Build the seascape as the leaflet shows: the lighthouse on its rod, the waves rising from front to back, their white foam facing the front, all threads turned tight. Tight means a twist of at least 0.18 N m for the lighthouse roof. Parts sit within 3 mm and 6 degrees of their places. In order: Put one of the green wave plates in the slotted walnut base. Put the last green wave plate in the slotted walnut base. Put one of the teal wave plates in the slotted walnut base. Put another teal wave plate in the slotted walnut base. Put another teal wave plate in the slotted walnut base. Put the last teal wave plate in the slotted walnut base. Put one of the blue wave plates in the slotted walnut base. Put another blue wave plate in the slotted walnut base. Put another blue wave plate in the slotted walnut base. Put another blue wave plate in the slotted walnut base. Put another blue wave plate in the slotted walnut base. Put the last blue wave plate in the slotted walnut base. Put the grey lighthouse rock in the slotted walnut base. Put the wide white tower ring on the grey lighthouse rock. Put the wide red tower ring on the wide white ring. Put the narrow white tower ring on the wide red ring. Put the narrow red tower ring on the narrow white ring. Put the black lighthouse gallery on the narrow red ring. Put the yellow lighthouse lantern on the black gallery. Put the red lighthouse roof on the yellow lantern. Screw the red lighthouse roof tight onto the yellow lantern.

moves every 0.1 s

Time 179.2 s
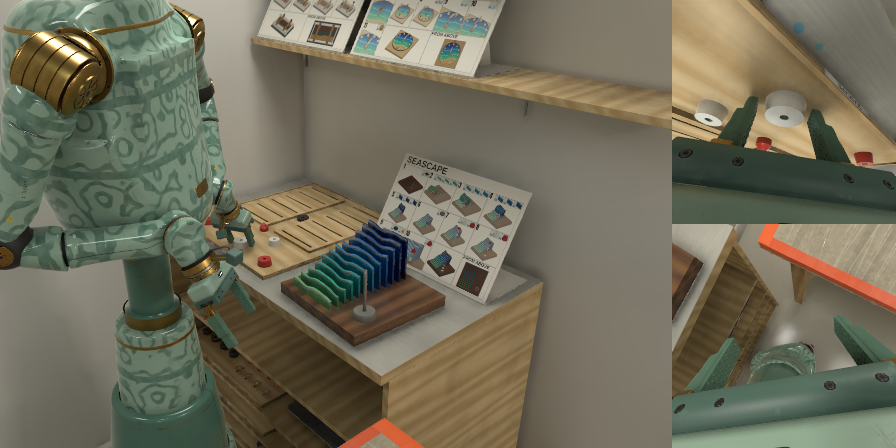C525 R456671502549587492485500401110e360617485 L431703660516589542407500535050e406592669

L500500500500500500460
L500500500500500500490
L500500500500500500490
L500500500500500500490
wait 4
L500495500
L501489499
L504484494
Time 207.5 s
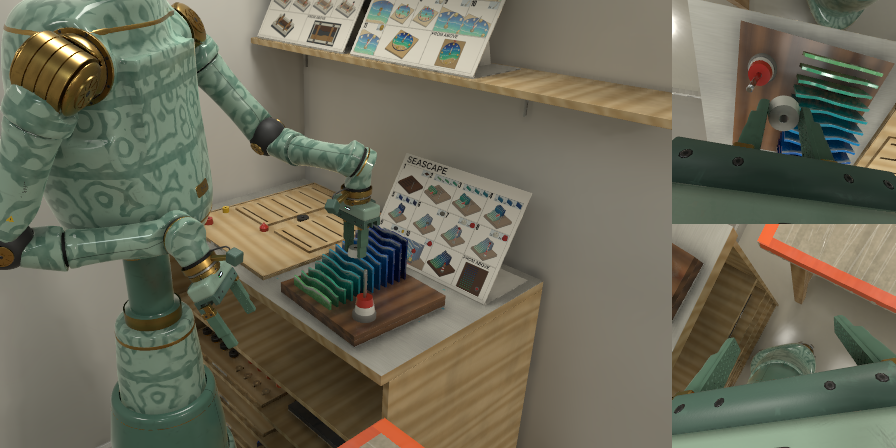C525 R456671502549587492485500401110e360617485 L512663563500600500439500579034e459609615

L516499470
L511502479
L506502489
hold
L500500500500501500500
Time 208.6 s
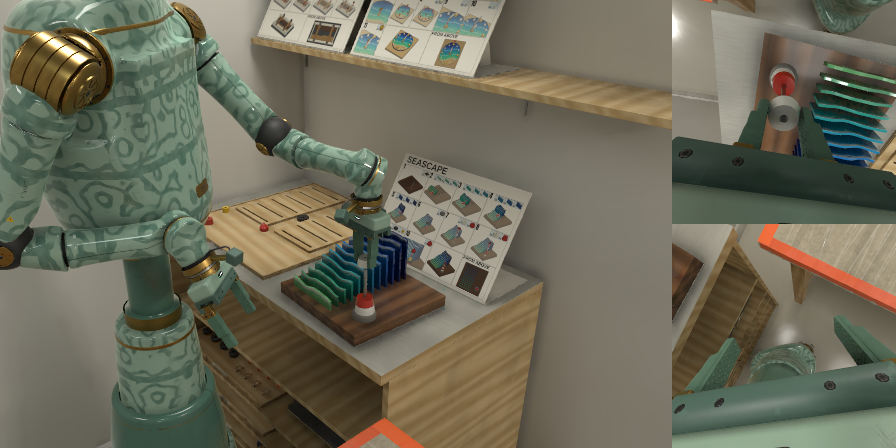C525 R456671502549587492485500401110e360617485 L516665555500600500439500579034e463606604

L500505500
L500505500
L500504500
L499505500
L500505500
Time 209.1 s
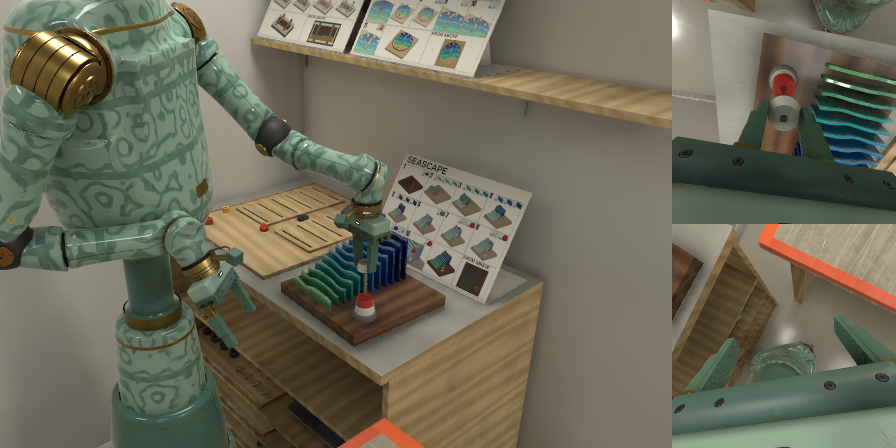C525 R456671502549587492485500401110e360617485 L516668555500600500439500579034e463606604

L500505500
L500505500
L499505500
L500504500
L500505500
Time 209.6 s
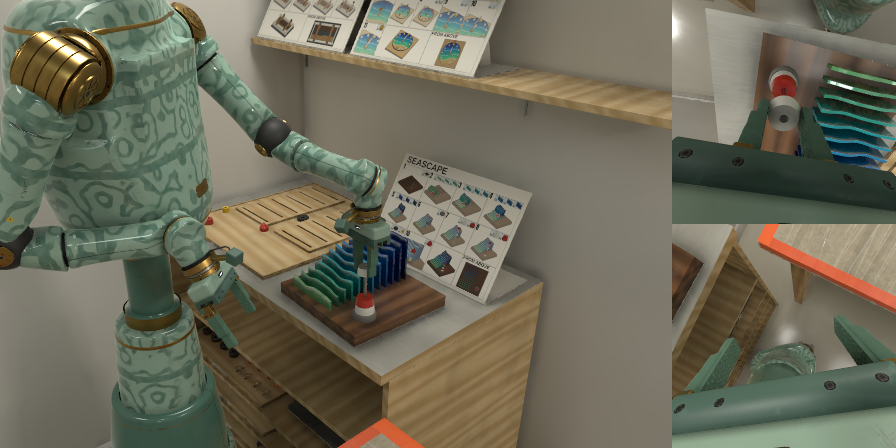C525 R456671502549587492485500401110e360617485 L516671555500600500439500579034e463606603

L500505500
hold
hold
hold
L499509500
L500518500
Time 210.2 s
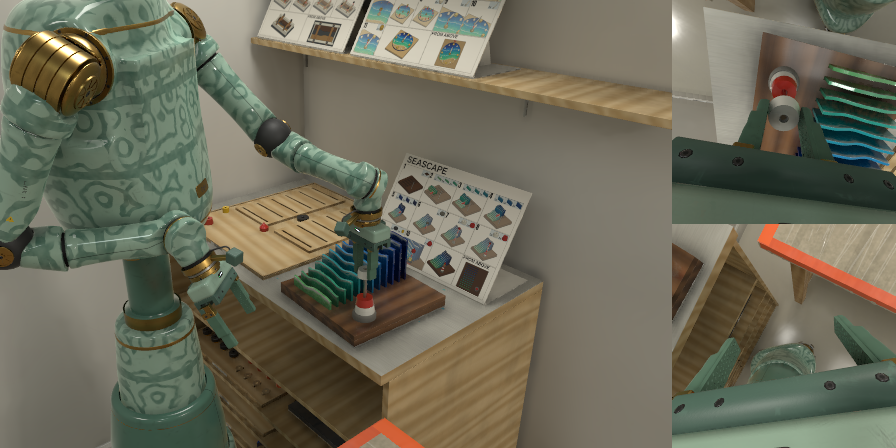C525 R456671502549587492485500401110e360617485 L516673555500600500439500579034e463606602

L500522500
L500522501
L500519501
L500514500
L500510500
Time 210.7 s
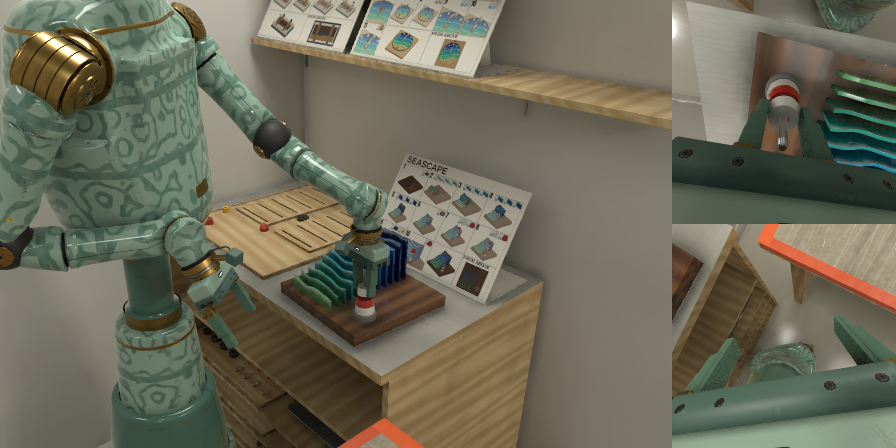C525 R456671502549587492485500401110e360617485 L516683555500600500439500579034e463606598

L500507500
hold
hold
hold
L499500501500500500514
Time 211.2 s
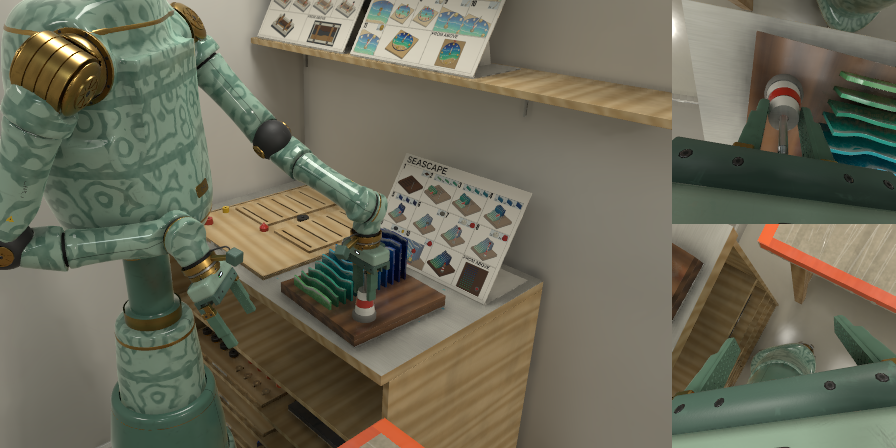C525 R456671502549587492485500401110e360617485 L516686555500600500439500579034e463606597

hold
hold
hold
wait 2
L500488499
L500475499500499500500
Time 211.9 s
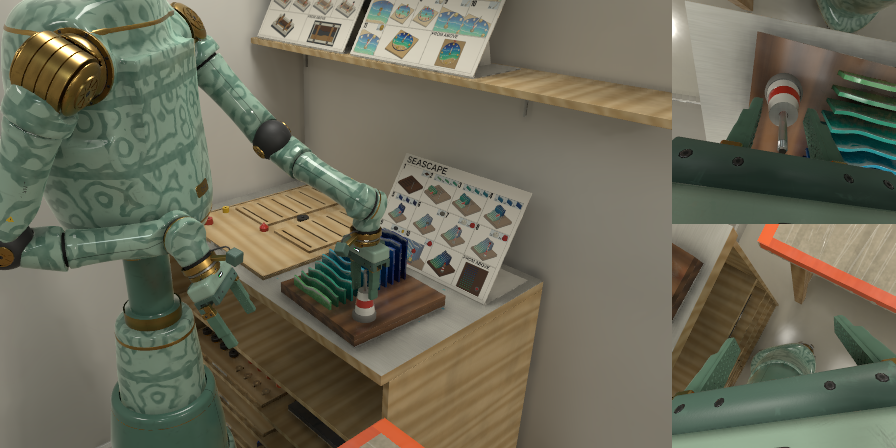C525 R456671502549587492485500401110e360617485 L516682555500600500439500579048e463606598

L499463501500498500500
L498456502500497500500
L497452505500495500500
L495453508500493501500
L492463514501492501500
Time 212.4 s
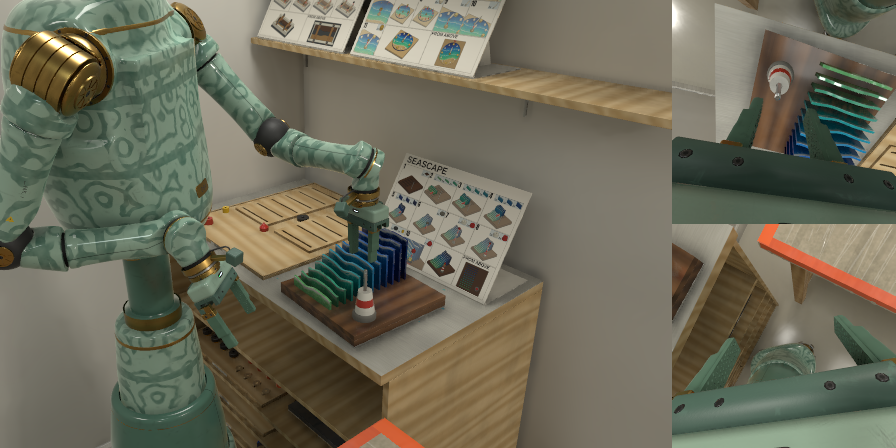C525 R456671502549587493485500401110e360617485 L515659558501600499432501574048e462607607

L488474519501492501500
L481486528500492501500
L476495536500491501500e478511533
L471502542500489501500
L467505545500488501500
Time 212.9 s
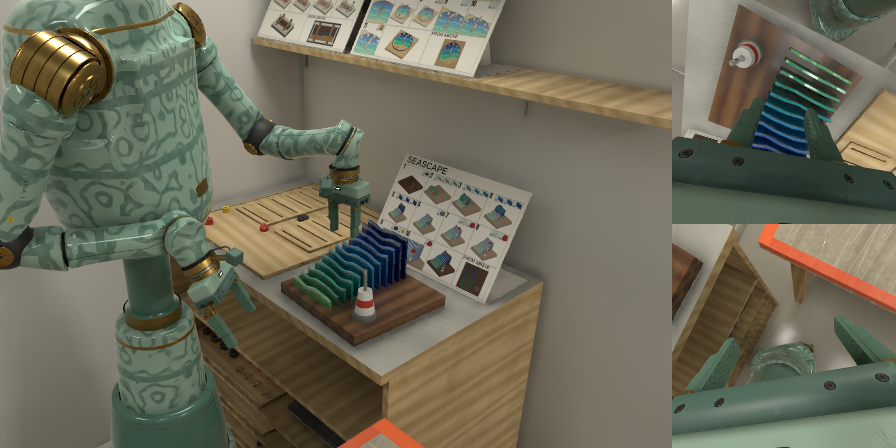C525 R456671502549587493485500401110e360617485 L503655575500600500421501561048e453611622

L465507546500487501500
L466508546500486501500
L465508546501486501500e462498542
L465508546501486501500e459495540
L465509546500485501500e458490539
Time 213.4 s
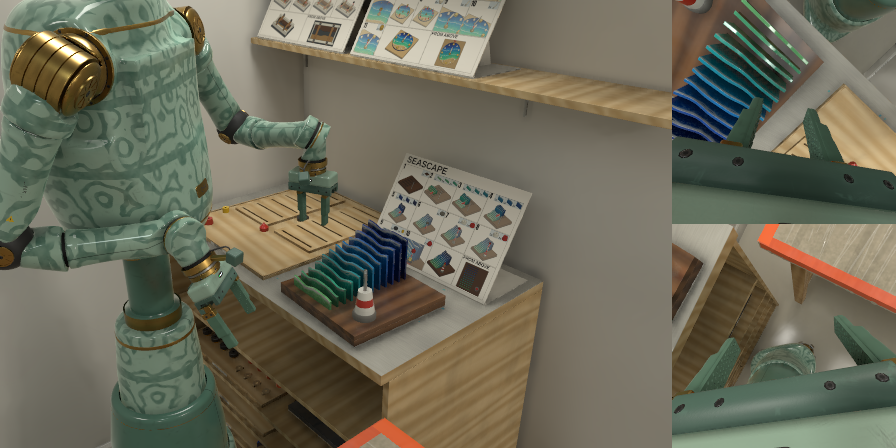C525 R456671502549587493485500401110e360617485 L485658599500600500408500539048e433611645

L465509545500485501500e457484538
L464510545500485500500e457480536
L465510544500486500500e457477533
L465510544501486501500e458474528
L465510544501485501500e458472523
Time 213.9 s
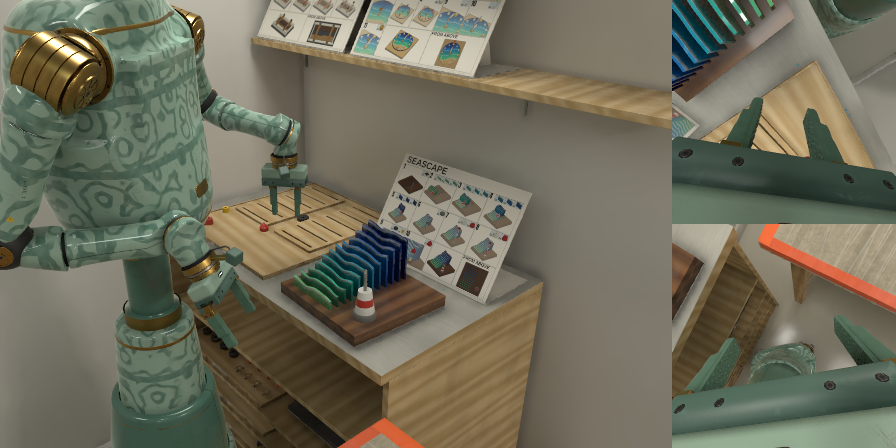C525 R456671502549587493485500401110e360617485 L466663622500600500401500513048e410600663

L464511543500485500500e457471519
L464512543500485500500e457473513
L464512543501485501500e458476506
L464513543501485501500e458479500
L463514542500486500500e460482495
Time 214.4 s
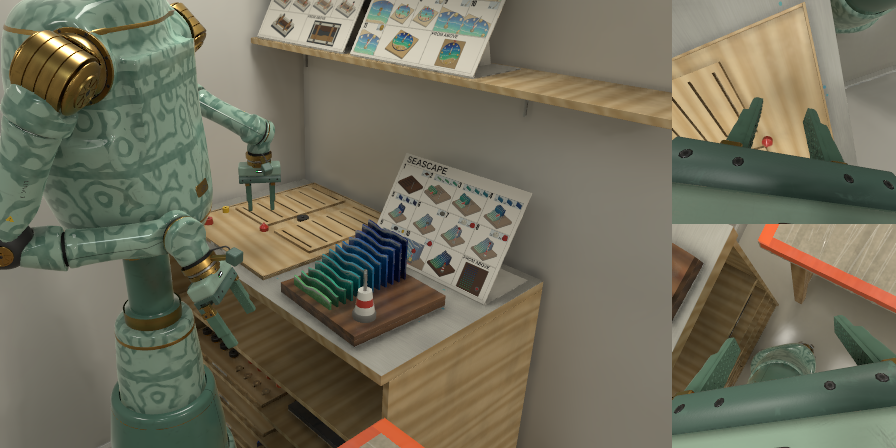C525 R456671502549587492485500401110e360617485 L447670645500600500401500486048e387586668

L463514542500486500500e463484493
L464514542501486500500e464493485
L465514541501486500500e462506472
L464515540501487500500e465516463
L464516540500487500500e472521460
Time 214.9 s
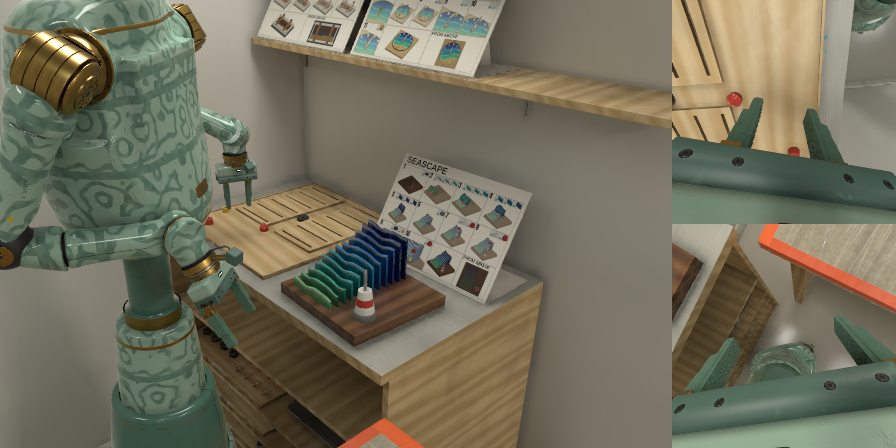C525 R456671502549587492485500401110e360617485 L427677668501600500408501461048e367585657

L464517539500488501500e483525462
L464518538500488501500e491521471
L465519538500488500500e498512486
L466519538500489500500e504506497
L468520536501491500500
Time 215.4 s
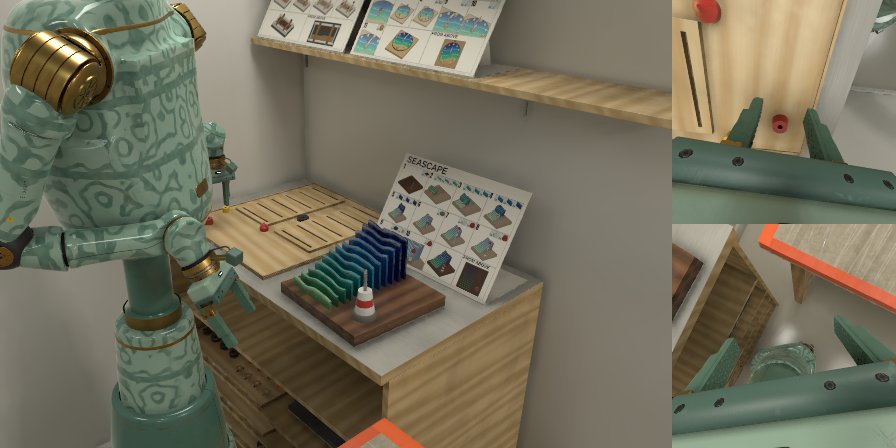C525 R456671502549587492485500401110e360617485 L408686689500600500418500442048e363593646

L472520531501492500500
L479519523500494501500
L487517516
L494511508
L499504502501500500500
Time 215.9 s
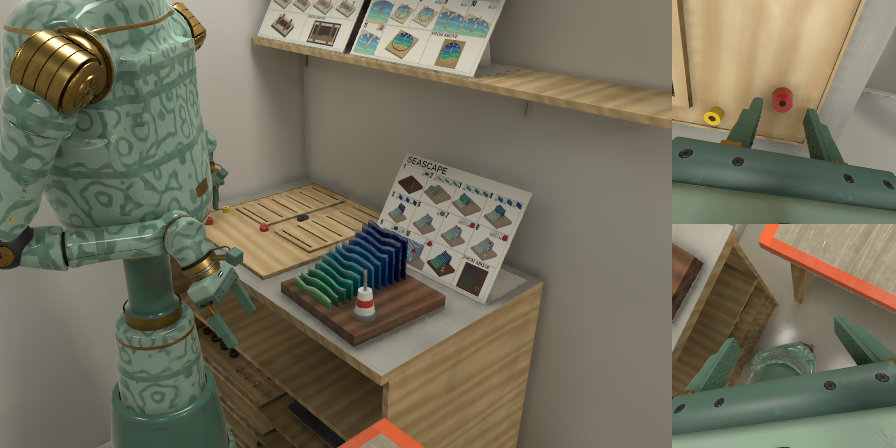C525 R456671502549587492485500401110e360617485 L399694698500600499422500437048e369596649

hold
hold
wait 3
L501500500
hold
hold
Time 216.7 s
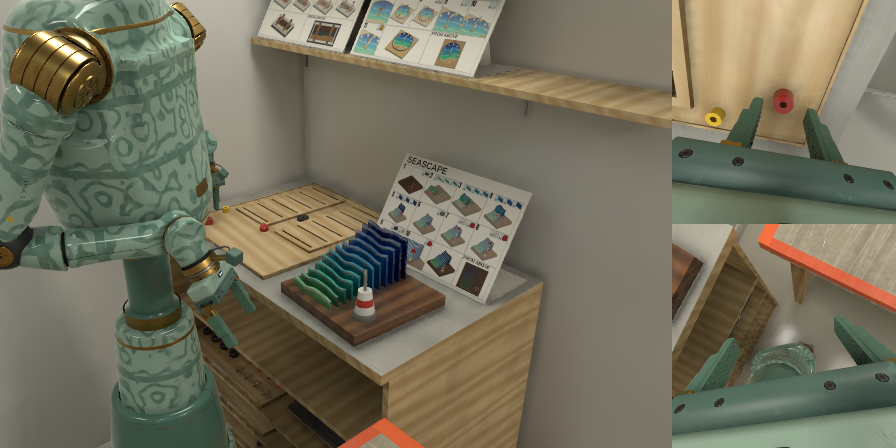C525 R456671502549587492485500401110e360617485 L399694698500600500422500437048e369596648

hold
L500510501500500500495
L499519502
L499520502
L500515501
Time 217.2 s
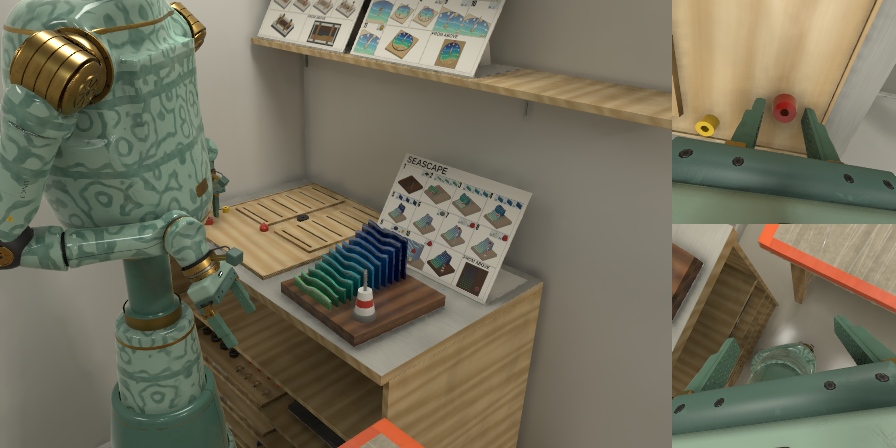C525 R456671502549587492485500401110e360617485 L399701699500600500422500437043e374600649

L500510499
L500507499
hold
L500501500
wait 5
L499499500
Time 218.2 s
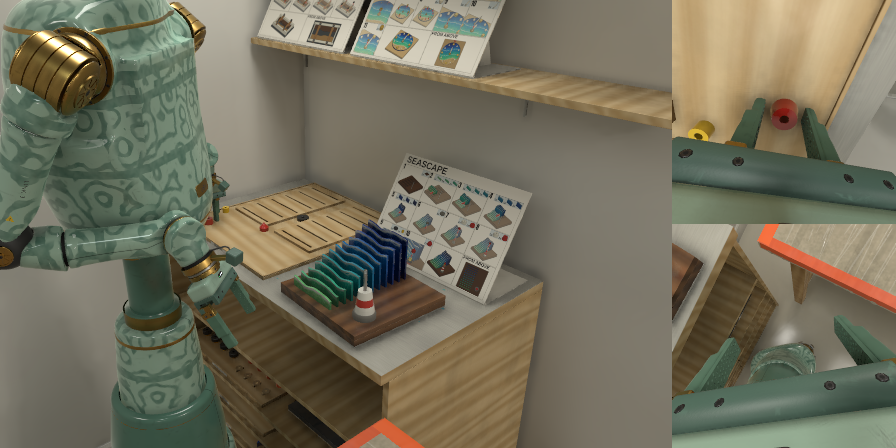C525 R456671502549587492485500401110e360617485 L399704699500600500422500437043e377602649

hold
hold
hold
L500500500500500500460
L500500500500500500460
L501500500500500500465
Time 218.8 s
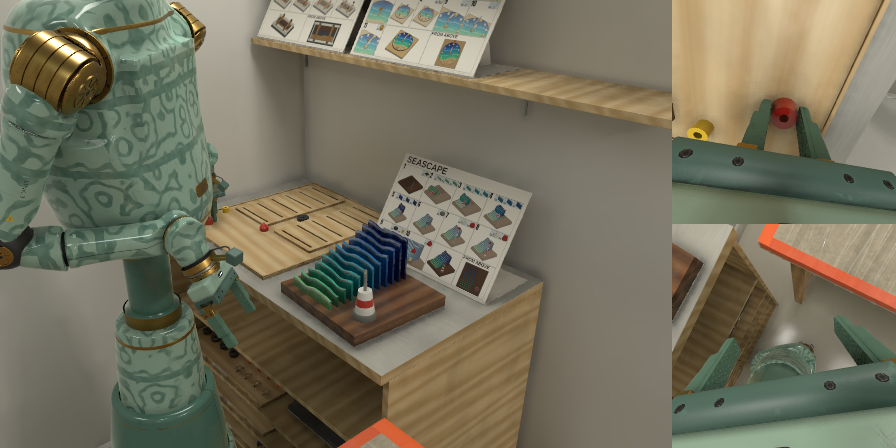C525 R456671502549587492485500401110e360617485 L399704699500600500422500437029e377602649

hold
hold
hold
L500495500
L500489498
L504486493
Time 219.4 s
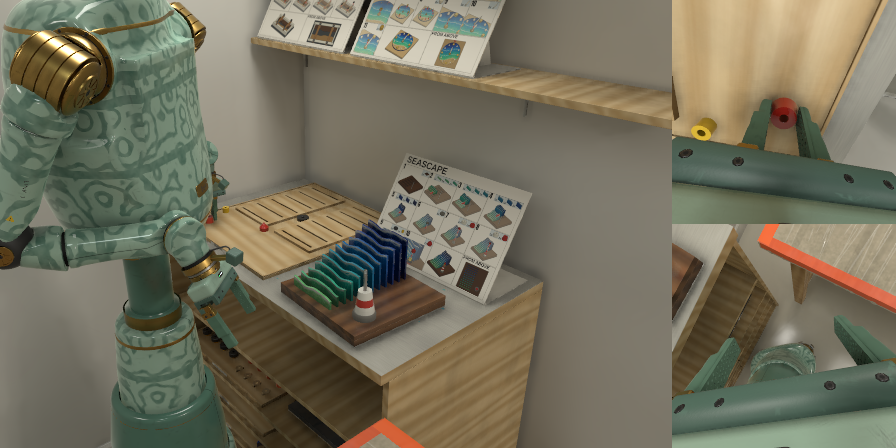C525 R456671502549587492485500401110e360617485 L399703699500600500422500437029e375600649

L509484487
L516483478500499500500
L522483471499498500500e484496489
L527483464499497500500e487499487
L530482461499497500500e490501488
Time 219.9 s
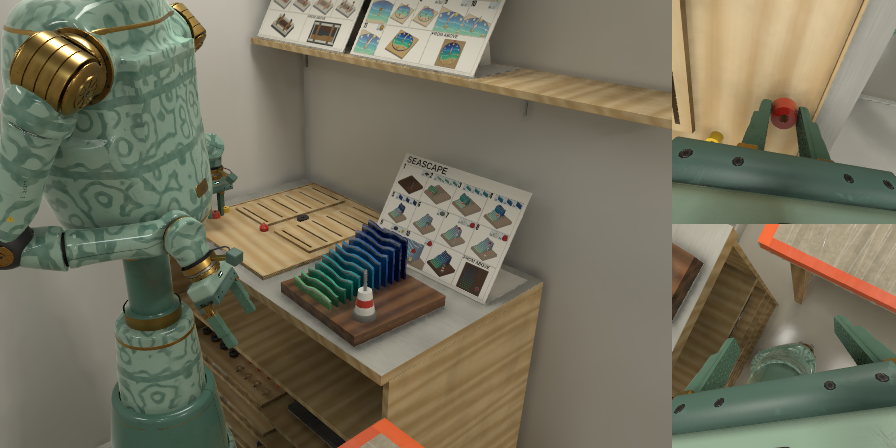C525 R456671502549587492485500401110e360617485 L408693686500600500424500435029e366597644

L532482459499496500500
L532483459499496500500
L532484459500496500500
L532485459500496500500e504511488
L532485458499496499500e507514487
